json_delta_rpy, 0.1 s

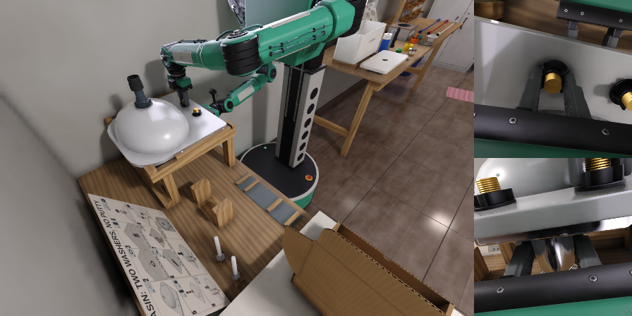R 514 -126 177, 99 9 12, 9 -100 -1, 44. L 505 -178 243, 0 0 -100, -7 100 0, 26. Base. Camera 879 667 751, -43 -56 -70, -76 65 -5

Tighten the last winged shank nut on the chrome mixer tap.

{"right": {"grip": 0.23}, "left": {"rotation": {"roll": 0.0, "pitch": 0.0, "yaw": -12.1}, "grip": 0.18}}
